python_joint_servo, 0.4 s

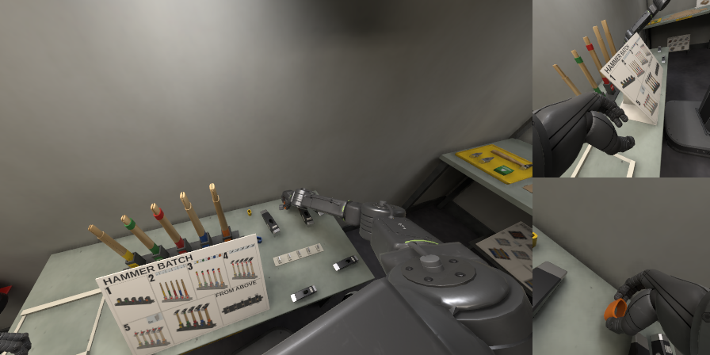R joints 36 44 -65 65 22 -30 61, 580 -357 47, 8 0 -100, 98 -21 8, 28, tips 13 16 105, 20 56 105, 6 58 106, -8 34 53, -18 33 48. L joints 16 90 -44 87 136 -67 -71, 341 443 236, -34 -18 -92, -57 82 4, 23, tips 13 -21 105, 20 -58 105, 5 -57 105, -8 -34 55, -18 -33 49. Torso joints 810. Base. Head -25 44. Camera 127 -34 764, 65 -31 -70, -43 -90 0
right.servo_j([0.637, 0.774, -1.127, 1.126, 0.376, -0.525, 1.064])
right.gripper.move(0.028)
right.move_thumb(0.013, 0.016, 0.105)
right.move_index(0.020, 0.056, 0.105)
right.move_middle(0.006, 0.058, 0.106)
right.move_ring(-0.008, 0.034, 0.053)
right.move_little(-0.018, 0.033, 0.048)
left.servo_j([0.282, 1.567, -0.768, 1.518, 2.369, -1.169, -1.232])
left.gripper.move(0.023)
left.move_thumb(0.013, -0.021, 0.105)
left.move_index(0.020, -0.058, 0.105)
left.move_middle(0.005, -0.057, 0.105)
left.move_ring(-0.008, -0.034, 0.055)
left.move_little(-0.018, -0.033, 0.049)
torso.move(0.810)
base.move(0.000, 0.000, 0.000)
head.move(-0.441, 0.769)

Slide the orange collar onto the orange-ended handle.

right.servo_j([0.642, 0.919, -1.198, 1.342, 0.395, -0.297, 0.972])
right.gripper.move(0.013)
right.move_thumb(0.014, 0.031, 0.102)
right.move_index(0.019, 0.050, 0.104)
right.move_middle(0.005, 0.048, 0.102)
right.move_ring(-0.008, 0.034, 0.050)
right.move_little(-0.017, 0.033, 0.045)
left.servo_j([0.283, 1.565, -0.767, 1.517, 2.366, -1.170, -1.230])
left.move_thumb(0.013, -0.022, 0.105)
